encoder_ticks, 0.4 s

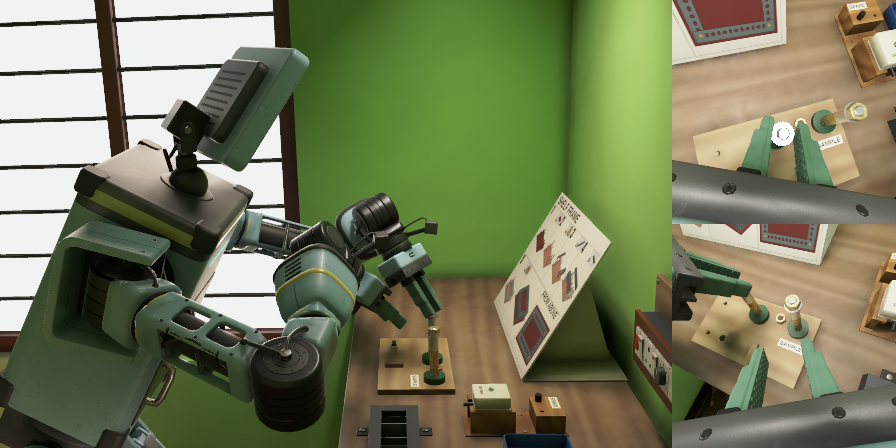R joints 102 35 -66 131 -126 85 54, 481 -50 148, 56 38 -73, 56 -83 -1, 35. L joints 92 25 -53 112 -130 95 40, 555 63 121, 50 -27 -82, -46 -89 1, 22. Torso joints 386. Base. Camera 500 -1390 662, -8 97 -25, 100 7 -4
3211,2448,1299,3535,613,3012,2663,35,3092,2333,1444,3325,570,3127,2503,22,386,0,0,2048

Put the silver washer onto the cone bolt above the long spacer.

3211,2448,1299,3535,612,3012,2663,35,3089,2334,1443,3326,567,3124,2503,0,386,0,0,2048
